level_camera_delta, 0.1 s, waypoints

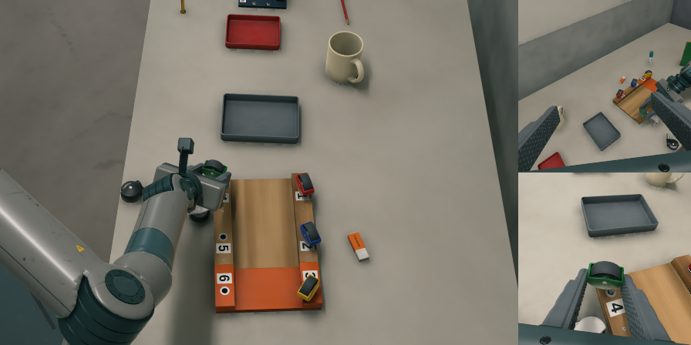R -52 1311 934, 26 68 69, 93 0 -36, 46. L -193 854 1223, 70 54 -46, -54 -1 -84, 128. Camera 1392, 3 81 58, 100 -3 0

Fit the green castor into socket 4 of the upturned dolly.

R500510499500499501490 L500500500500500500500
